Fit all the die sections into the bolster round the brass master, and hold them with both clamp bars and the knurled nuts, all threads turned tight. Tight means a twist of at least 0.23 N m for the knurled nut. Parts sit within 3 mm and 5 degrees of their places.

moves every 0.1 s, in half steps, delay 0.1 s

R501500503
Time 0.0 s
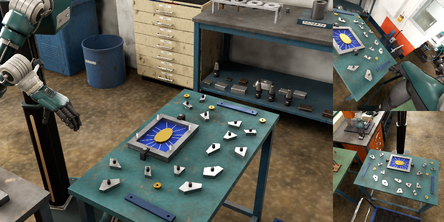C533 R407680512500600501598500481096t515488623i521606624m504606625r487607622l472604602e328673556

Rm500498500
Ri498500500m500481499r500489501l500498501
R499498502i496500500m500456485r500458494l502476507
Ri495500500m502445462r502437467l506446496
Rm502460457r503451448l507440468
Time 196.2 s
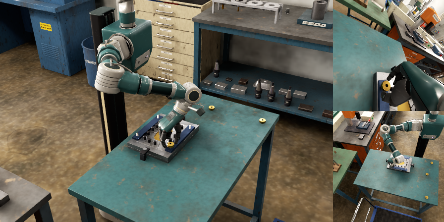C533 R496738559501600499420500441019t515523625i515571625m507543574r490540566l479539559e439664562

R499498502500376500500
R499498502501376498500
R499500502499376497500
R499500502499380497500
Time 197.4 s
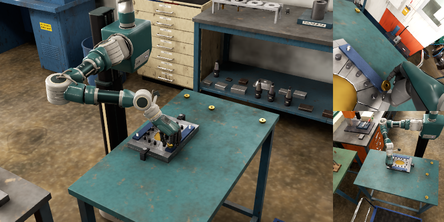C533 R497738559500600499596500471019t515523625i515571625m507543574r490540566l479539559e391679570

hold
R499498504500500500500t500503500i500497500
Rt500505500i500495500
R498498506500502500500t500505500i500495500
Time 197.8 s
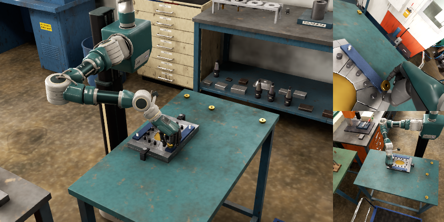C533 R497738559501600499596499473016t515525625i515568625m507543574r490540566l479539559e390679570

R500498506500512500500t500505500i500495500
R501500504500526500500t500501500i500498500
R499500504499550502500t501506498i501493498m500500499r500500499l500500499
R499500504500572500500t502512496i502488496m500500497r500500497l501500497
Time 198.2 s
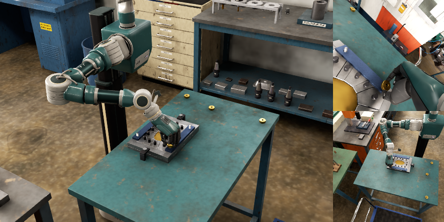C533 R497738559500600500589500455012t514527624i515566626m507543574r490540566l479539559e391679569

R499500504500586500500t503516495i503483495
R499498504500598500500t503515496m500500497r500500497l501501497
R499498504499608502500t503515496m500500497r500500497l501500497
R501498504499616502500i502484495m500500497r500500497l500500498
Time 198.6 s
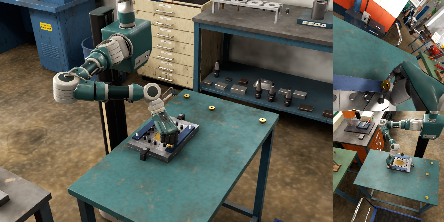C533 R496738559501600500551500414010t514529624i516565625m507543570r490540562l479539556e399676566

R501498504499620502500m500500497r500500497l500500498
R499498504499624502500e622476484
R499498504499624502500t504516496m500500497r500501497l500501498
R499498504499626504500
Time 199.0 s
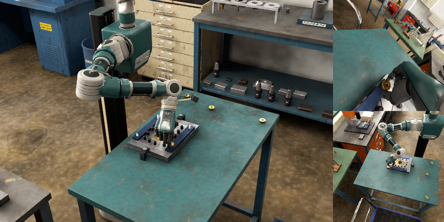C533 R496738559502600500469500405010t514529624i516564625m507544567r491540559l479539553e423670561

R501500504501624503500m500500497e590486505
R501500504501624503500m500501498r499501499l500501499e571472509
R501498504502626501500
R501498504502626501500e530506504
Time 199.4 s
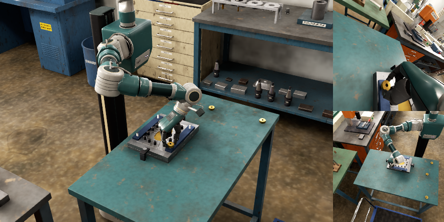C533 R496738559501600498407500462010t514529624i516564625m507544564r490541557l479541552e441667562

R501498503502624501500t504516495m500501499r500501499l500501499
R501498503500624500500
R499498502500624500500
R499498502501624498500
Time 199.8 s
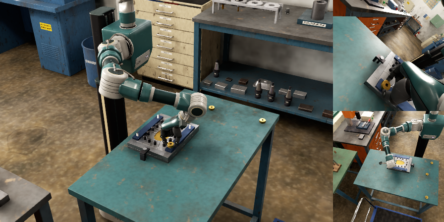C533 R497738559500600498412501548011t515529624i516564625m507545563r490542556l478542551e444669562

R499498502501624498500e441510494
R499498502501624498500
R499498502501624498500
R497498501501626498500
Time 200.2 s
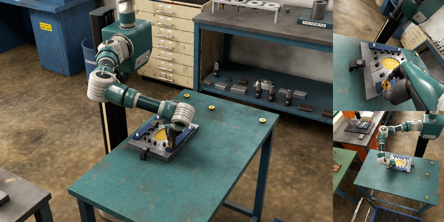C533 R497739559499600498480501598011t515529624i516564625m507545563r490542556l478542551e433672561

R497498501501626498500
R497498503501624498500t505516495r500501500
R497498503501622498500
R499498504499614497500
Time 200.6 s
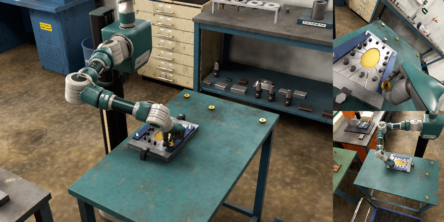C533 R497739559499600499563501578011t514529624i516564625m507545563r490543556l478542551e411674562

R499498504499602497500
R499498504499582497500
R499498504499548497500
R501498504499518497500
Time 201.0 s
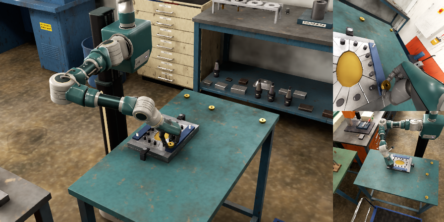C533 R497739559500600500597500523011t515529624i516565625m507545563r490543556l478542551e395677568

hold
hold
R500496506500488500500t504511497i501490497
R498496506500472500500t501502500i500498500
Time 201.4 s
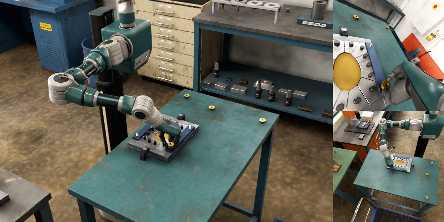C533 R497739559500600500598500520011t515529624i516564625m507545563r490543556l478542551e394678568

R501496504500442500500t500499500i500501500
R501496504498416499500t500499500
R501496504500398500500t500498500i501501500e582482474
R501498504500386500500t499498500i500501500
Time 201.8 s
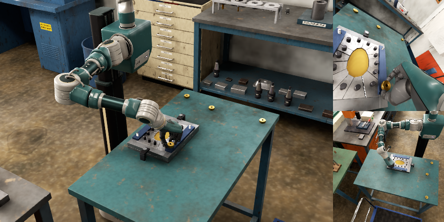C533 R497738559500600499579501561015t516526624i515567626m507545563r490543556l478542551e400676566

R501498503500378500500t499497500i500503500
R501500504500376500500m500499503r500499502l500499502e614490484
R499498504500376500500m500499506r500497503l500499503
R499496504500376500500r500498506l501498506
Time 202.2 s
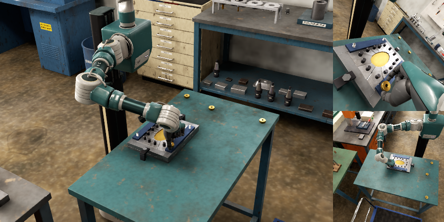C533 R497738559500600499507501600019t515524624i516570626m507545564r490542557l478541552e421674561

R497498503499376502500m500500506r500499504l500499504e597488503
R497500503497376501500m499500505r500500503l500500503
R497498503497376501500m499499505r500500502l500500502
R497498503497376501500m500500502r500500502e544482507
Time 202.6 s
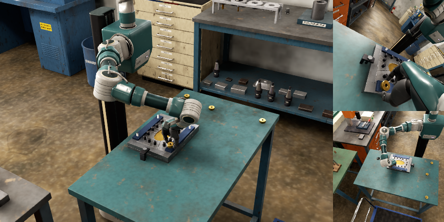C533 R497738559501600500428501569019t515523624i516570626m506544572r490540562l478540557e439671561

R499498502497376501500i499500500m500500502r500500502e529464508
R497498501497376501500r500500502l501500501
R497498501497376501500r500500502
R498500499498376499500e471484498
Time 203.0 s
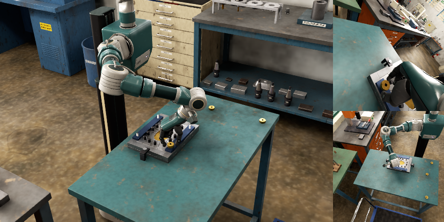C533 R496738559500600500401500488019t515523624i515571626m506544574r490540565l479540558e444666562

R498498499498376499500l500499501
R499498502498376499500
R499498502500376500500
R499498502500378500500
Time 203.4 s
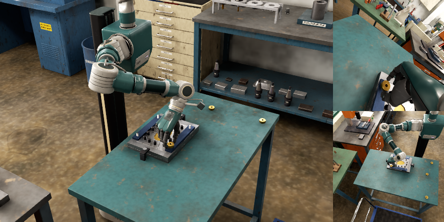C533 R496738559501600499446500416019t515523624i515571626m506544574r490540566l479539559e436664562

R499500502500378500500e373542503
R499500502501376498500
R498498499499380497500
R499498502499388497500
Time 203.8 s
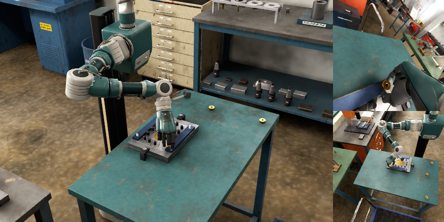C533 R497738559500600500530500405019t515523624i515571626m506544574r490540566l479539560e413671562

R499498502499398497500
R500500500501406498500
R500500500501414496500
R502500501501426496500
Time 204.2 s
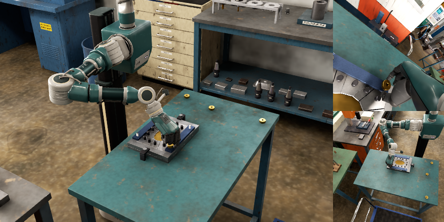C533 R497738559499600499585500448019t515523624i515571626m506544574r490540566l479539560e394678568

R500498500501454496500
R500498500
hold
hold
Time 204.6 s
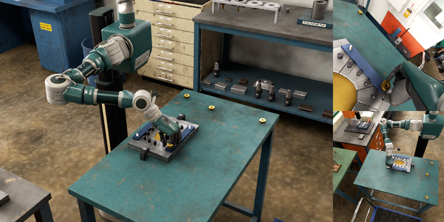C533 R497738559501600499596499473019t515523624i515571626m506544574r490540566l479539560e390680570

hold
Ri500498500
Rt500505500i500494500
R499500502499504502500
R499500502499514502500i500494500
R499498504500526500500t500501500i500497499
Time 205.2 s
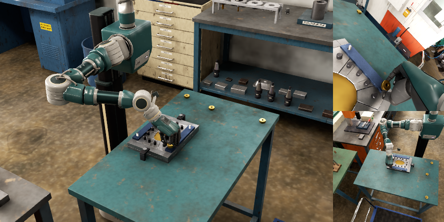C533 R497738559500600499595500469014t515526624i515566626m506544574r490540566l479539560e391679570

R499500504500550500500t500507498i501491497m500500499r500500499l500500499
R499500504500572500500t501513496i502486495m500500497r500500497l501500497
R499498504499586502500t502516495i503482494
R497498503499600502500m500500497r500500497l501501497
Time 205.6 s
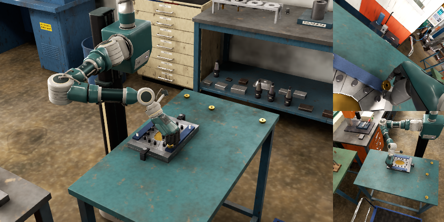C533 R497738559501600500577500437011t514529624i515565625m506544572r490540564l479539558e393678569

R499498504499612502500m500500497r500500497l501500497
R499498504497620501500m500500497r500500497l500500498e620466467
R499498504499622502500i502484495m500500497r500500497l500500498
R499498504499624502500m500500497r500500497l500500498e626470486
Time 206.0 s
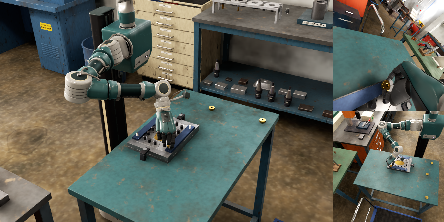C533 R497738559501600500510500400011t515528624i516564625m506544569r491540560l479539554e411673562

R499498504499624502500
R501498504499624502500m500500497r499501498l500501498e599488502
R500498506501624503500e583482506
R501498504501626503500t504516496m500500497e571486509
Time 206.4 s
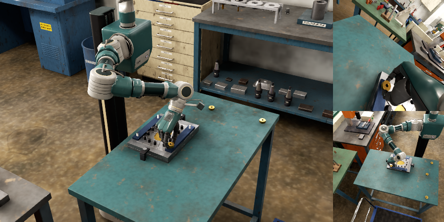C533 R496739559501600499430500428011t514528624i516564625m506544565r490540558l479540552e434669561

R501498504501626503500m500501498r500501499l500501499e554486509
R501498504500624500500e534494506
R501498504500624500500
R501498503500624500500r500502499l500501500
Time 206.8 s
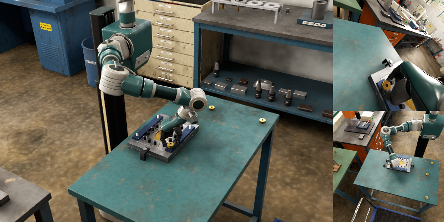C533 R496739559500600498400500509011t515528624i516564625m506545563r490541556l478541551e445666562

R501498503500624500500
R499498502501624498500e460512492
R499498502501624498500
R499498502500622500500
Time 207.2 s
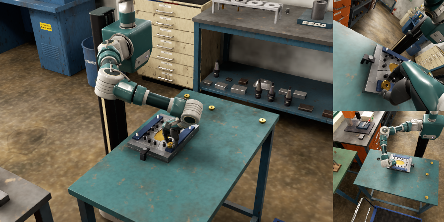C533 R497739559499600499443501582011t515528624i516564625m506545563r490543556l478542551e440669561

R499498502500622500500
R499498502498624499500
R497498501499624497500
R497498501499624497500
